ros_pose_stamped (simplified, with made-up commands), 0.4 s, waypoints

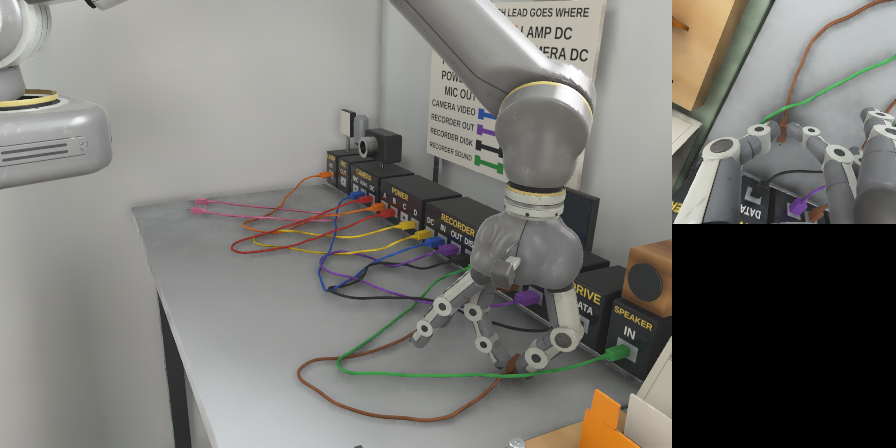R 430 -517 894, -1 1 -100, -23 97 1, 7, tips 0 -17 176, 30 106 171, 0 13 178, -30 106 171. Base. Camera -112 -824 1267, 62 71 -34, 75 -66 0
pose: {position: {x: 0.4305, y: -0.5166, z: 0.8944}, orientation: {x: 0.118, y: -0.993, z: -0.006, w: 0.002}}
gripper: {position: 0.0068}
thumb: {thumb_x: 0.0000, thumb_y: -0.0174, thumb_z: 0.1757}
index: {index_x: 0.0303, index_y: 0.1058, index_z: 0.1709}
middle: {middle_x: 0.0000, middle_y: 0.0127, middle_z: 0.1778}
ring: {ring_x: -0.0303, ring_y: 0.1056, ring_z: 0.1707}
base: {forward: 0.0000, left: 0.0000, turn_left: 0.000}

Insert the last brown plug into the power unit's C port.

pose: {position: {x: 0.4358, y: -0.4941, z: 0.9445}, orientation: {x: 0.124, y: -0.992, z: -0.006, w: 0.003}}
gripper: {position: 0.0000}
thumb: {thumb_x: 0.0000, thumb_y: -0.0010, thumb_z: 0.1690}
index: {index_x: 0.0303, index_y: 0.0988, index_z: 0.1753}
middle: {middle_x: 0.0000, middle_y: -0.0130, middle_z: 0.1651}
ring: {ring_x: -0.0303, ring_y: 0.0954, ring_z: 0.1754}
